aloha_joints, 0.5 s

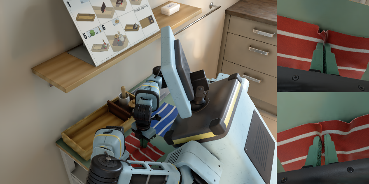R joints 127 8 -87 111 91 -93 29, 388 36 13, 1 1 -100, -96 29 0, 8. L joints -17 138 51 125 105 -65 -36, 438 202 13, 1 0 -100, 96 -28 1, 3. Torso joints 247. Base. Camera -33 871 1052, 37 -70 -61, -90 -44 -4
[-0.300, 2.405, 0.884, 2.183, 1.830, -1.136, -0.622, 0.02, 2.214, 0.148, -1.519, 1.936, 1.587, -1.615, 0.512, 0.08, 0.247, 0.000, 0.000, 0.000]

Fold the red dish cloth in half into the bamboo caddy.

[-0.299, 2.405, 0.882, 2.181, 1.829, -1.136, -0.623, 0.00, 2.213, 0.147, -1.520, 1.937, 1.586, -1.615, 0.514, 0.07, 0.246, 0.000, 0.000, 0.000]
